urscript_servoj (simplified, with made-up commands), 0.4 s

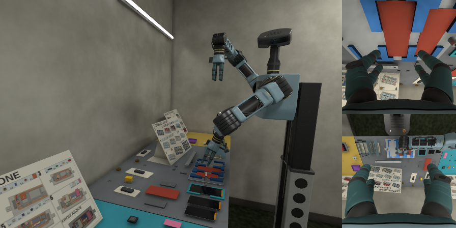R joints 139 10 -95 83 138 -99 -15, 347 29 573, 0 0 -100, 0 100 0, 112, tips 19 -66 131, 19 66 131, -19 66 131, -19 -66 131. L joints 55 30 -102 111 27 -77 5, 384 58 76, 38 0 -92, 0 100 0, 76, tips 18 46 131, 19 -46 131, -19 -46 131, -19 45 131. Torso joints 832. Base. Camera 264 1170 521, 30 -94 -15, -95 -31 2
right: servoj([2.4343, 0.1674, -1.6631, 1.4532, 2.4121, -1.7257, -0.2578])
right: rq_move(0)
right: set_thumb([0.019, -0.066, 0.131])
right: set_index([0.019, 0.066, 0.131])
right: set_middle([-0.019, 0.066, 0.131])
right: set_ring([-0.019, -0.066, 0.131])
left: servoj([0.9608, 0.5223, -1.7790, 1.9363, 0.4651, -1.3401, 0.0873])
left: rq_move(83)
left: set_thumb([0.018, 0.046, 0.131])
left: set_index([0.019, -0.046, 0.131])
left: set_middle([-0.019, -0.046, 0.131])
left: set_ring([-0.019, 0.045, 0.131])
set_torso([0.832])
set_base([0.000, 0.000, 0.0000])

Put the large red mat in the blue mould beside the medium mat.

left: servoj([1.0439, 0.8007, -1.7597, 1.9954, 0.5900, -1.1631, -0.1576])
left: rq_move(74)
left: set_thumb([0.018, 0.048, 0.131])
left: set_index([0.019, -0.048, 0.131])
left: set_middle([-0.019, -0.048, 0.131])
left: set_ring([-0.019, 0.048, 0.131])
set_base([0.000, 0.000, 0.0001])
